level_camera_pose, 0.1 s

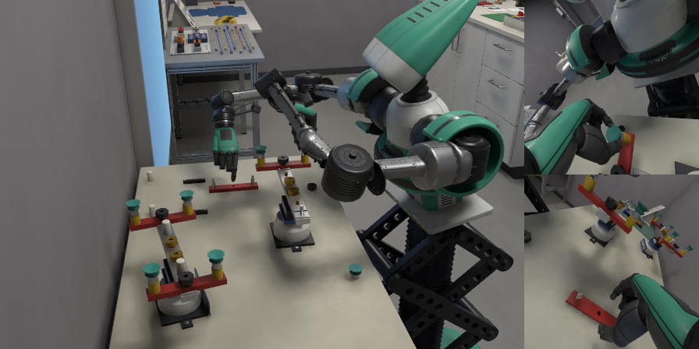R -108 729 1504, -1 100 0, 13 0 -99, 30, tips 15 16 124, 15 78 125, 6 43 74, -10 40 66, -22 39 59. L 98 583 1374, 2 100 3, -70 4 -71, 8, tips 17 -32 124, 16 -64 125, 7 -45 63, -10 -43 56, -22 -42 51. Base. Camera 786, -1 44 90, 100 3 0
R473682626499600500513500401030t500500500i500500500m500500500r500500500l500500500 L524646594502600503430504429008t500500500i500500500m500500500r500500500l500500500 B500500500

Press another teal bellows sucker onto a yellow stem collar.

Rt499500500i500501500 L524647594502600503430504429000t504468486i504531486l501501501
